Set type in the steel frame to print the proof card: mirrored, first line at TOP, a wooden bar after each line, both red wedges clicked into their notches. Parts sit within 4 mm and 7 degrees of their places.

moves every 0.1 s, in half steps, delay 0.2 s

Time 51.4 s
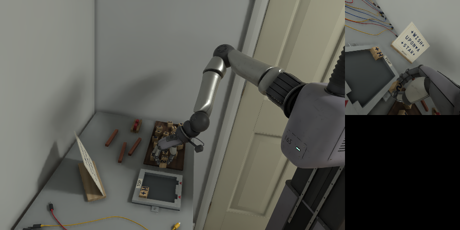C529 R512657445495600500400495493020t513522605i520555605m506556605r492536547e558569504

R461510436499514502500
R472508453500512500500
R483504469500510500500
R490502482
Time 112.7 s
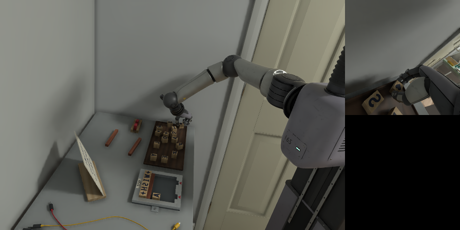C529 R534667536494597524591495541020t513522604i520555606m505555605r492534553e574581514

R497460485500504500500i500495499r500500498
R493472464500508500500
R490482443500512500500t501510498i500496499m499496499r500501498
R484488416501514498500
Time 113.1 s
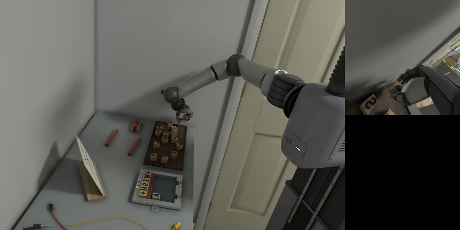C529 R534660535495597524591495540020t512521604i520554605m506554605r492534550e577580516

R479488397501514498500
R476488384500514500500r500501499
R475490376500514500500e447500469
R476490375500514500500e446504466
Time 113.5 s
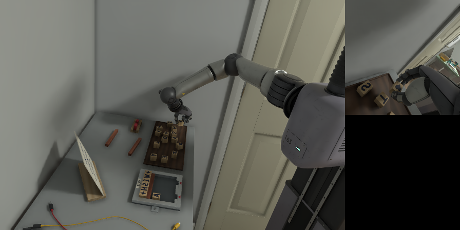C529 R531658523497597524594495533020t512521604i520554605m505554606r492535549e573579514

R477492373500514500500r500501499
R477494373498514499500
R475494372498514499500
R475496372500514500500
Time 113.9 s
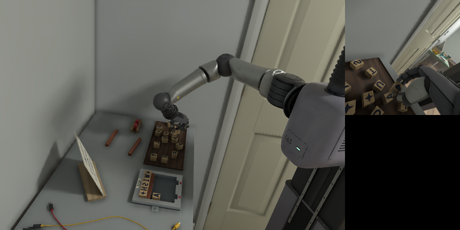C529 R527656502498597525597495525020t512521604i520554605m505554606r492536548e563579508

R475498372500514500500
R475500372500514500500
R477502373500514500500
R477504373500514500500
